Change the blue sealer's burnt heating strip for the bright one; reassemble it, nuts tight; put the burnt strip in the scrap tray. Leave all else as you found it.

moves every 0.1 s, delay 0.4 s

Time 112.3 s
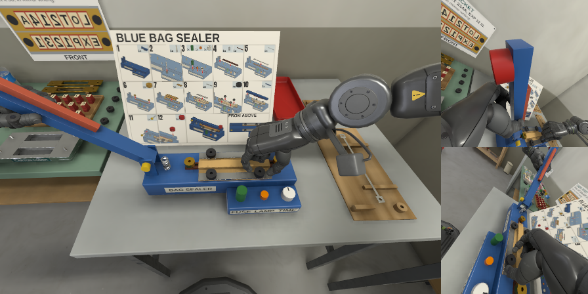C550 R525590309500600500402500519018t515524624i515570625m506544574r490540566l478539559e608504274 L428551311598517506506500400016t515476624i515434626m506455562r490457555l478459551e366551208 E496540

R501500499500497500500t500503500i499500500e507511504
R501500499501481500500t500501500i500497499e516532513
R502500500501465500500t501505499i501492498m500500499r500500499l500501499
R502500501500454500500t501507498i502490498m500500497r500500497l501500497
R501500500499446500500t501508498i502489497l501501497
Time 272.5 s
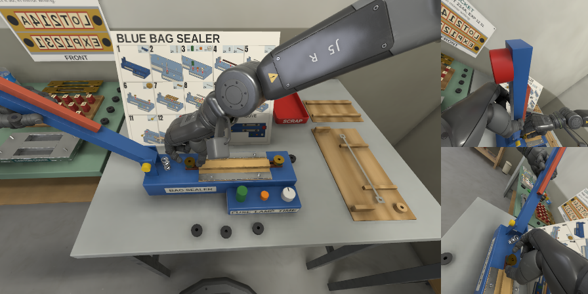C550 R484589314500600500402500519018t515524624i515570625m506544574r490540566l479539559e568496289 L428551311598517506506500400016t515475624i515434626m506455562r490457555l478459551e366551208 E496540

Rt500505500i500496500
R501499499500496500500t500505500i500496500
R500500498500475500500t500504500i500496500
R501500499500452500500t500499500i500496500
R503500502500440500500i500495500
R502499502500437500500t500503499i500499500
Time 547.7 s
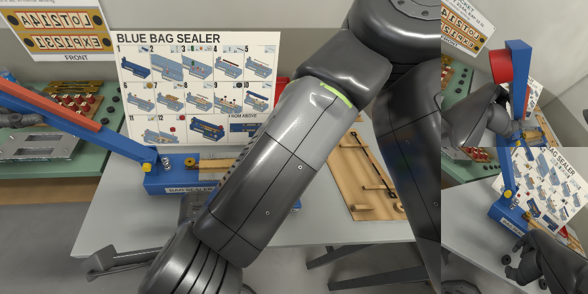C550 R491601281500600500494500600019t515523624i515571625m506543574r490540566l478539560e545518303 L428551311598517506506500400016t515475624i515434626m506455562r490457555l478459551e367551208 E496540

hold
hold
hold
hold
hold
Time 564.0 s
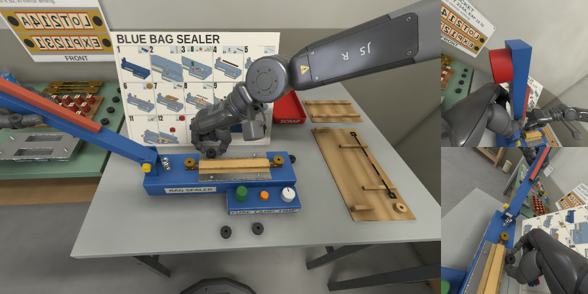C550 R496590323500600500402500519015t515526624i516567625m507544563r490543556l478542551e581503291 L428551312598517506506500400016t515475624i515434626m506455562r490457555l478459551e366551208 E496540

R502500500500450500500r500500502l500500502
R503500501500441500500r500500502
R501499500500438500500m500501502r500500502
R500499498500436500500r500500502l500500502
R500499498500436500500
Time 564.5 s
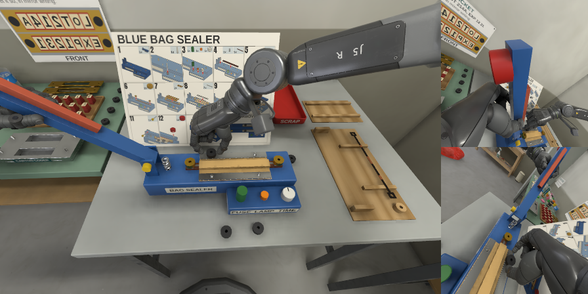C550 R496590323501600500402501481017t515524624i515570625m506543573r490540563l478540556e585517299 L428551312598517506506500400016t515475624i515434626m506455562r490457555l478459551e366551209 E496540

R501499498500437499500r500500501e442511511
R501499499500437499500l501499501
R501499499500437499500
R500499499500438499500
R500499498501437499500
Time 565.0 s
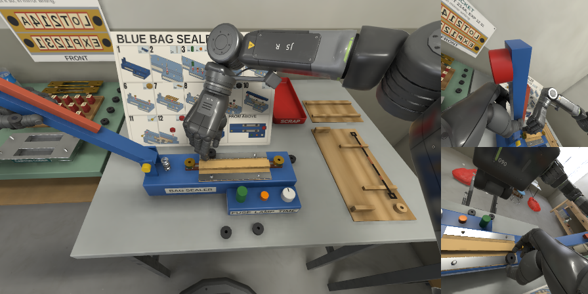C550 R496590323499600500464500407017t515524624i515570625m506544574r490540566l478540559e570531308 L428551311598517506506500400016t515475624i515434626m506455562r490457555l478459551e367551208 E496540

R500499498501437499500e472486492
R501498499501437499500
R502498499501437499500
R501499499501438500500
R500499499501438500500e508472491
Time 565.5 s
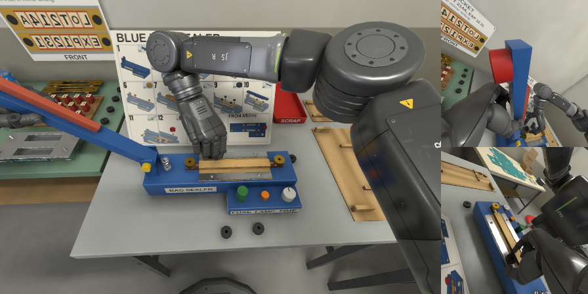C550 R496590322499600499576500435017t515524624i515570625m506544574r490540566l479539560e545531307 L428551311598517506506500400016t515475624i515434626m506455562r490457555l478459551e367550208 E496540

R500499499500438500500e512457484
R501498499500438499500
R502498499500437500500
R501499499500438500500
R502499499500438500500
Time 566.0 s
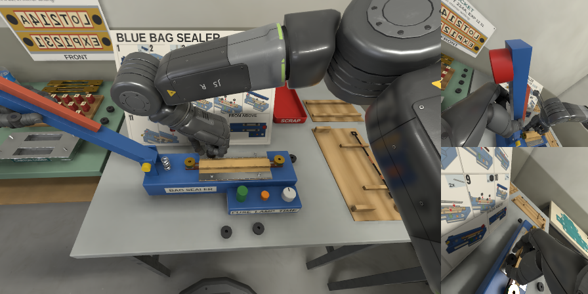C550 R496590323500600500591500541017t515524624i515570625m506544574r490540566l479539560e547517303 L428551311598517506506500400016t515475624i515434626m506455562r490457555l478459551e367550208 E496540

R501499498500438500500
R501499498500439500500
R501499499500441500500
R501499500500448501500e544516492
R501499500500453501500
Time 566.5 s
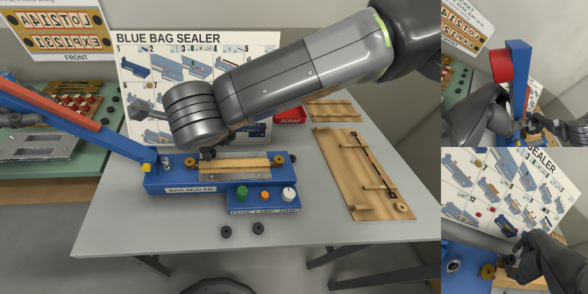C550 R496590323501600500502500600017t515524624i515570625m506544574r490540566l479539560e571514301 L428551311598517506506500400016t515475624i515434626m506455562r490457555l478459551e366551208 E496540

R501498500500463501500
R501499501500480501500
hold
hold
hold
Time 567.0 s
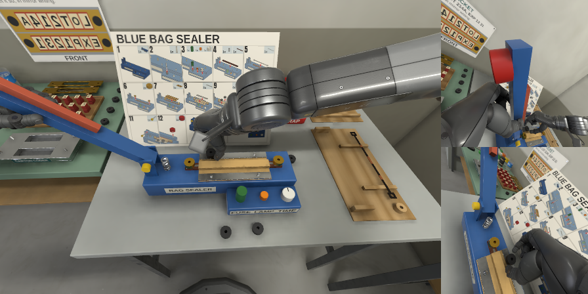C550 R496590322501600500423500564017t515524624i515570625m506544574r490540566l479539560e591522298 L428551311598517506506500400016t515475624i515434626m506455562r490457555l478459551e366551208 E496540

Rt501503500i500496500
R502500499t501504500
Rt500504500i500496500
R501500499500503500500t500503500i500496500
R501499499500517500500t500498500i500496500e492498503
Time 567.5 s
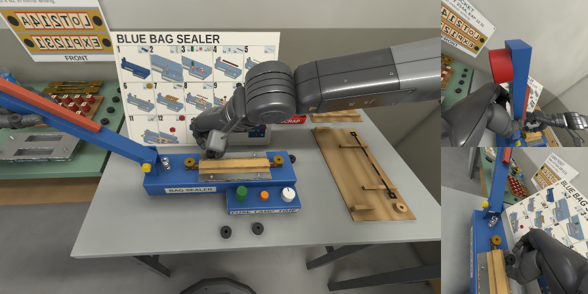C550 R496590323500600500420500560017t515525624i515569625m506544574r490540566l479539560e593523298 L428551311598517506506500400016t515475624i515434626m506455562r490457555l478459551e366551208 E496540

R501499499500533500500i500498500
R500499499500545500500t500503499i500496499m500500499
R500499499500553500500t501509498i501492497m500500497r500500497l500500498
R500499499500560500500t501512498i502490497l501500497e444485510
R501499499500563500500m500500497r500500497
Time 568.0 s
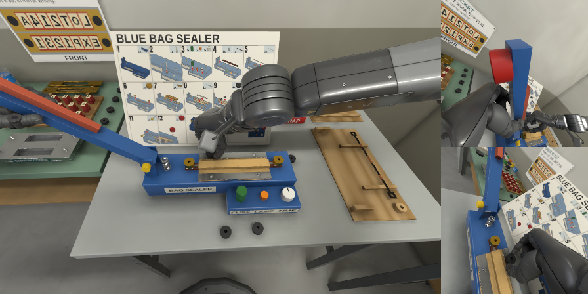C550 R496590323500600500431500572012t515527624i515565626m506544574r490540566l479539560e591522299 L428551311598517506506500400016t515475624i515434626m506455562r490457555l478459551e366550208 E496540

R501498499500563500500t502510498m500500497r500500497l501500497
R501499499500563500500i501491497m500500497r500500497e444499503
R501499499500562499500m500500497r500500497l500500498
R501499499500563499500m500500497r500500497l500500498
R500500499499562500500e469526507
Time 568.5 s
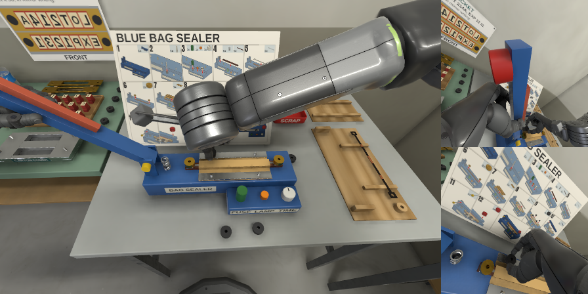C550 R496590323499600500534500594009t514529624i516563625m506544570r490540563l479539556e564516303 L428551311598517506506500400016t515475624i515434626m506455562r490457555l478459551e367551208 E496540

R500500500499564500500t503511497m500500497r500501497l500501498e477535510
R501500500499563500500e483525506
R501500499500563500500i501489497m500500497
R501499499500563501500t504509498m500501498r499501499l500501499
R501500499500564501500e508511505
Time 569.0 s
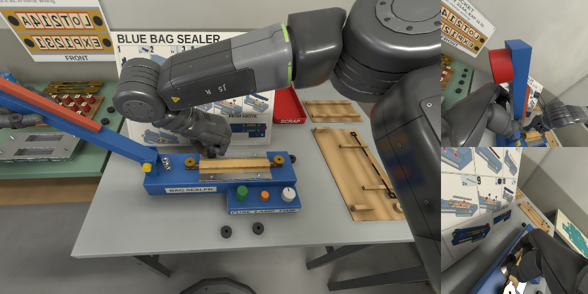C550 R497590323500600500599500511009t514530624i516563625m506544566r491540559l479539553e545525306 L428551312598517506506500400016t515475624i515434626m506455562r490457555l478459551e367551208 E496540

R501500500500563501500e517504504
R501500500500562501500r500502499l500501499
R501499500500563501500
R501500500500563501500
R501500500500564501500
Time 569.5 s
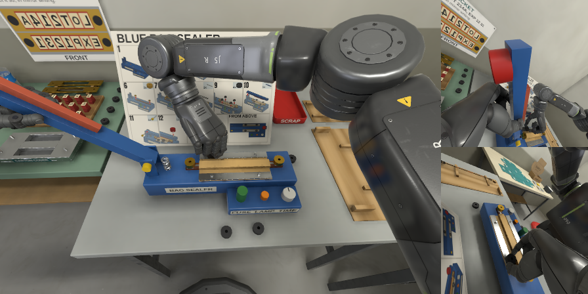C550 R497590322501600500562500421009t515530624i515563625m506545563r490541557l478541552e545531307 L428551311598517506506500400016t515475624i515434626m506455562r490457555l478459551e367550208 E496540

R501499500501562502500
R501499500501563502500
R501499500501563502500
R501499500500563502500
R501499499500562501500e513447469
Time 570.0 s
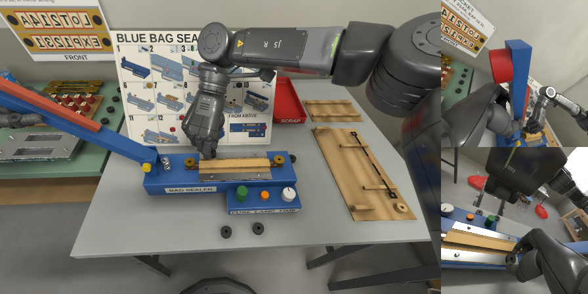C550 R496590322502600500456501410009t516530624i515564625m506545563r490543556l478542551e565530308 L428551311598517506506500400016t515475624i515434626m506455562r490457555l478459551e366551208 E496540

R501499499500555501500t500509497
R501498499501534501500
hold
Rt501507498i501493498
R502500500500500501500t501506499i500496499m500499501r500500501l501499501
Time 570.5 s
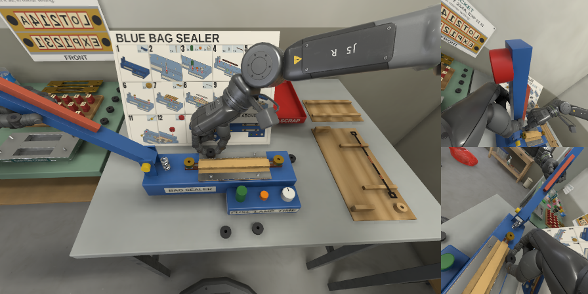C550 R496590322501600499400501508009t516530624i515563625m506545563r490543556l478542551e583507294 L428551311598517506506500400016t515475624i515434626m506455562r490457555l478459551e366551208 E496540

Rm500499503r500499502l501499502
hold
Rt501503499i501496499m500500501l500500501
Rt500501500i500499500m500501499r500501499l500500499
Rt500499500i500501500m500500498
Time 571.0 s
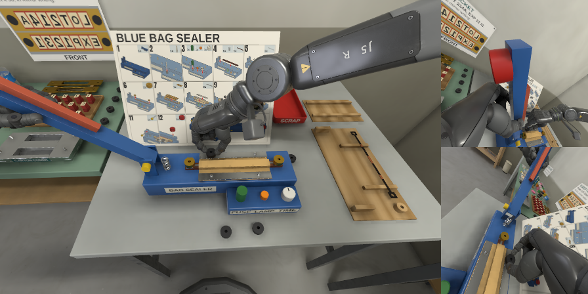C550 R496590322500600500402500519008t515530624i515563625m506544564r490543557l479541552e582503291 L428551311598517506506500400016t515475624i515434626m506455562r490457555l478459551e366551208 E496540

R501499499t500499500i500501500m500500498
Rt500498500i500502500m500500499
Rt500497500i500503500
Rt500497500i500503500
Ri500503500m500500502r500499501l500500501
Rt500498500m500500506r500499502
Ri500502500m500498507r500497504l500499505
R501499499500493500500m500499507r500498507l500499504
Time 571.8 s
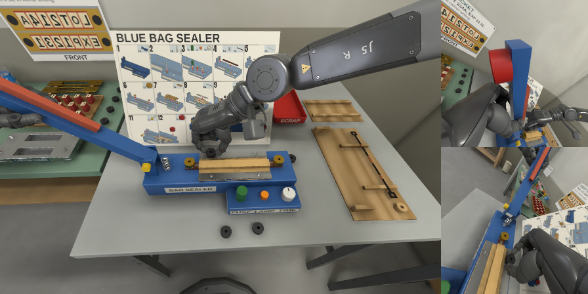C550 R496590322500600500402500519012t515528624i515566625m507544563r490543557l478541551e582503291 L428551311598517506506500400016t515475624i515434626m506455562r490457555l478459551e366550208 E496540

R501499499500470500500m500500502
R501500501500449500500m500500502l500500502
R503500502500439500500m500500502r500500502
R501499500500438500500l501500502
R500499498500437500500m500501502
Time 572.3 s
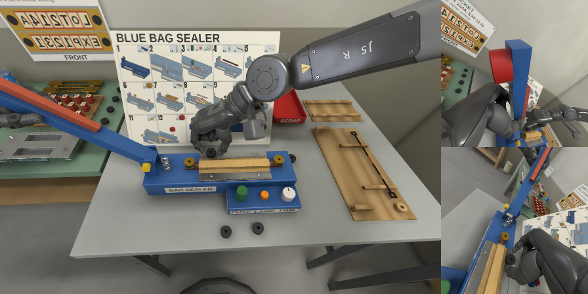C550 R496590322500600500401500515016t515525624i515569625m507543570r490540561l478540555e582504292 L428551311598517506506500400016t515475624i515434626m506455562r490457555l478459551e366551208 E496540

R500499498500438500500t500499500e446517516
R501499498500437500500l500500501
R501499498500438499500
R501500499501438499500
R501499499501438499500l500499501
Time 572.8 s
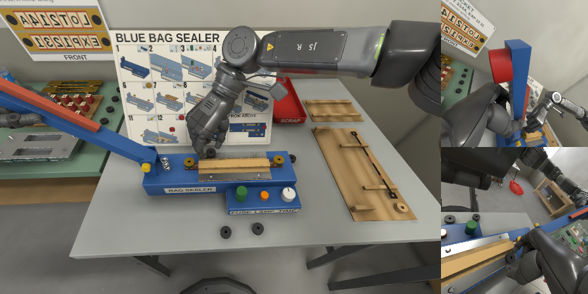C550 R496590322500600500445500417017t515525624i516570625m507543574r490540566l479540558e570530307 L428551311598517506506500400016t515475624i515434626m506455562r490457555l478459551e366550208 E496540

R501498499501437499500
R501498499501437499500e472485492
R501498499501437499500
R501499499501437499500
R501499499501437500500
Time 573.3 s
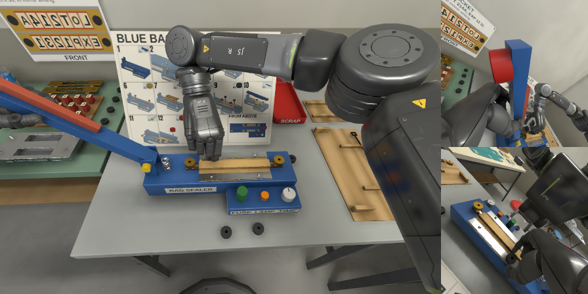C550 R497590322499600500540500408018t515524624i516570625m507544574r490540566l478539559e550533308 L428551311598517506506500400016t515475624i515434626m506455562r490457555l478459551e367551208 E496540

R500498499501438500500e508472491
R500498499500438500500e512459485
R501498499500437499500e521463486
R502499498500438500500e534486496
R502500498500439500500
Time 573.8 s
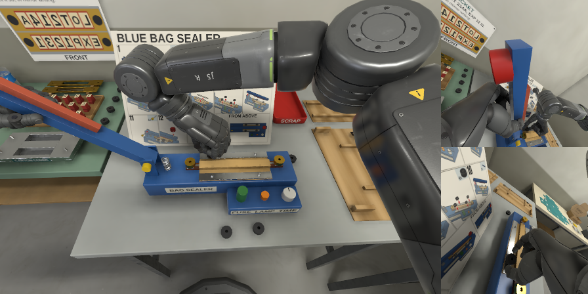C550 R497590323499600500600501508018t515524624i516570625m507544574r490540566l478539560e546523305 L428551311598517506506500400016t515475624i515434626m506455562r490457555l478459551e367551208 E496540

R501499499500439500500
R501498499500438500500
R501498499500437500500
R501499499500441501500e555515492
R501499499500447501500
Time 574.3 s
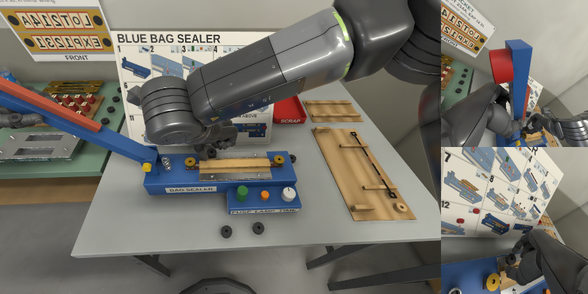C550 R497590323500600500536500593018t515524624i516570625m507544574r490540566l478539560e565514302 L428551311598517506506500400016t515475624i515434626m506455562r490457555l478459551e367551208 E496540

R501499499500453501500
R501499501500464501500
R501499502500480501500
hold
R501499499
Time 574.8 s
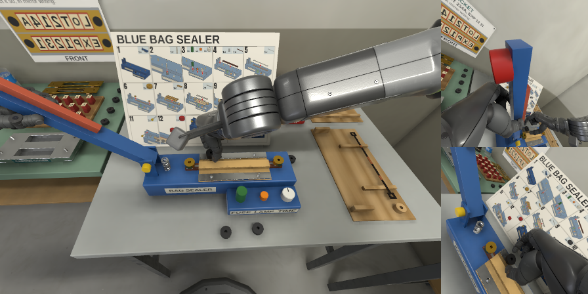C550 R496590322501600500444501583018t515524624i516570625m507544574r490540566l478539560e587520300 L428551312598517506506500400016t515475624i515434626m506455562r490457555l478459551e366551208 E496540

hold
Rt500503500i500497500
R501500499t500509500i500491500
Rt500502500i500498500
Rt500499500
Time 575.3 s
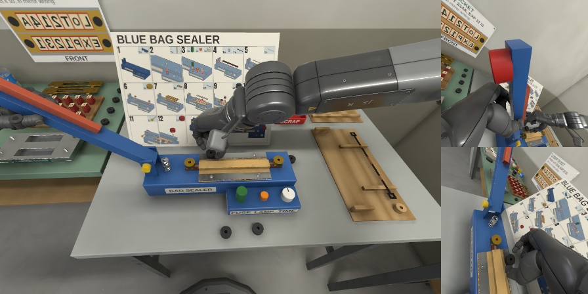C550 R496590323500600500420500559018t515524624i516570625m507544574r490540566l478539560e593524298 L428552312598517506506500400016t515475624i515434626m506455562r490457555l478459551e366551208 E496540

R501500499500507500500t500501500i500498500
R501500499500523500500t500506499i500492499m500500499r500501499l501501499e489497504
R501499499500537500500t501511498i501488497m500500497r500500497l501500497
R501498499500547500500t501500500i500499500m499500500r500500501l501500500
R501498499500555500500t502503500i501495499r500500501
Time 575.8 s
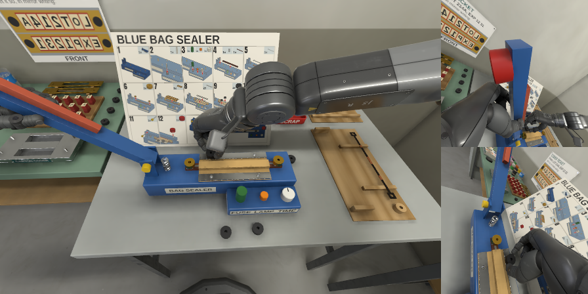C550 R496591323500600500420500560013t515527624i516566625m507544574r490540566l478539560e592523299 L428552312598517506506500400016t515475624i515434626m506455562r490457555l478459551e366551208 E496540

R501499499500560500500t501508498i501491497m500500498r500501498l500501499e441483508
R501499499500563499500t501511497i501489496r500500497l500500497
R501499499500564499500
R501500499500563500500t502511497i502489497m500500497r500500497l500500498
R501500499500563500500m500500497l501501498
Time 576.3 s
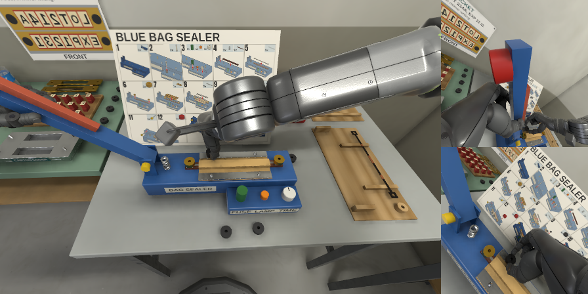C550 R496590322500600499474501597010t515528624i516564626m506544573r490540565l479539559e580519301 L428551311598517506506500400016t515475624i515434626m506455562r490457555l478459551e366550208 E496540

R501499499500563500500m500500497r500500497l501501498
R500500499499562500500m500500497r499500497l500501498e472529508
R501500499499562500500
R501502499499562500500t501504499i500494498m500500497r500501498l500501498e484520504
R500503499499563501500t501502500i500496499m500500499r500502499
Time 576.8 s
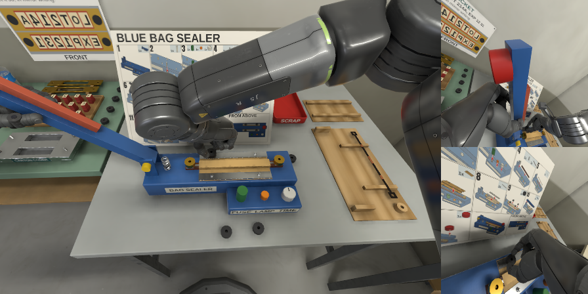C550 R497590323500600500583500556008t514530624i516562625m507544568r491540561l479540555e549519304 L428551311598517506506500400016t515475624i515434626m506455562r490457555l478459551e367551208 E496540

R500503499500564501500t501503500i500495499m500500499
R500503499500563502500t501504499i501493498e511511506
R500503499500563502500
R500503500500563502500t501505499i501492498m500501499r500501499l500500499e531501504
R500503501500564502500e542504504
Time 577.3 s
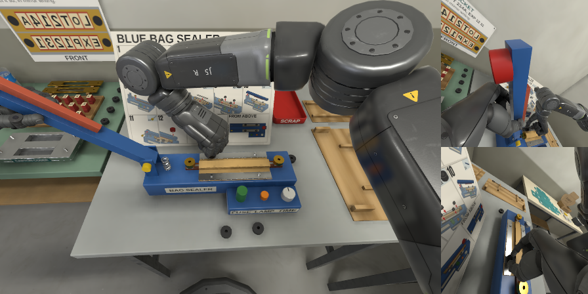C550 R497589323501600501592499460001t514535622i516559624m507544565r490541558l479541552e543528306 L428551312598517506506500400016t515475624i515434626m506455562r490457555l478459551e367551208 E496540

R500503501500564502500
R500503501500564502500m500500499r499501499l500501499
R500503502500564502500
R500503502501564502500t501505498e551481484
R501503502501564501500
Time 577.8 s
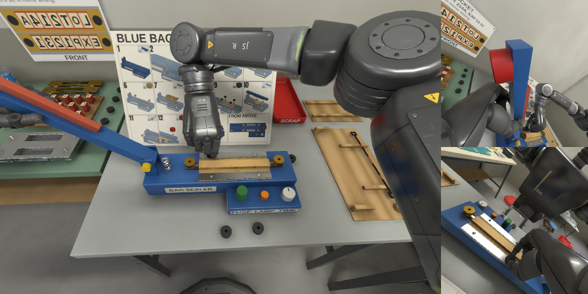C550 R497589322502600500494501400001t515536623i516558625m507545564r490543557l479541551e561531309 L428551312598517506506500400016t515475624i515434626m506455562r490457555l478459551e366551209 E496540

R501503502501564501500
R501503501501564502500e507442467
R502502501501550502500
R503502501500526502500
hold
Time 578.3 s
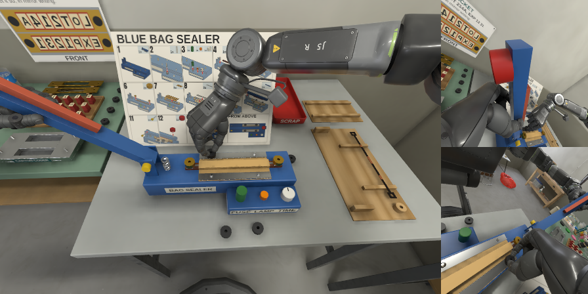C550 R496590322502600500412502452001t515535623i516558625m507545563r489543556l478542551e582523303 L428551312598517506506500400016t515475624i515434626m506455562r490457555l478459551e366551209 E496540

hold
hold
R502499501t501504499i501495498m500500501r500499500l500499501
R502497501501496500500t501498500i500502499m500499505r501498503l501498502
R502497501501476500500t500491501i499509500m500499509r500498507l501499505
